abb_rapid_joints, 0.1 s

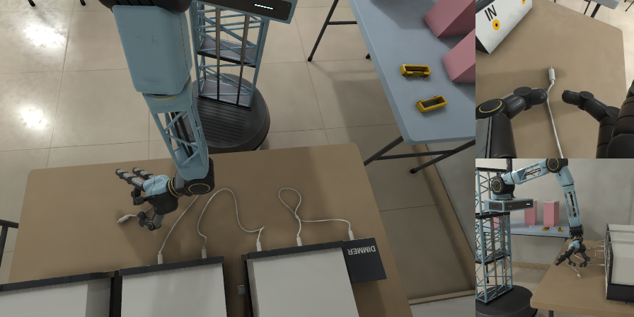R joints 0 68 10 102 74 -54 63, 760 -94 48, 37 -66 -66, -80 -58 14, 22, tips 0 -24 158, 30 125 157, 0 21 160, -30 125 157. Torso joints 640. Camera 859 191 883, -38 -2 -92, -22 97 7
MoveAbsJ [0.0,67.7,10.0,102.1,74.4,-54.0,62.7], vmax, fine, tool0;
g_MoveTo 21.7;
Set_thumb [0.0,-23.5,158.0];
Set_index [30.3,125.0,156.8];
Set_middle [0.0,21.5,159.8];
Set_ring [-30.3,124.7,156.9];
Set_torso [639.6];

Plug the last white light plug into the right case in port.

MoveAbsJ [1.5,69.4,8.8,99.4,72.3,-52.2,62.0], vmax, fine, tool0;
Set_thumb [0.0,-24.2,158.4];
Set_index [30.3,125.4,156.4];
Set_middle [0.0,21.5,159.7];
Set_ring [-30.3,124.5,157.1];
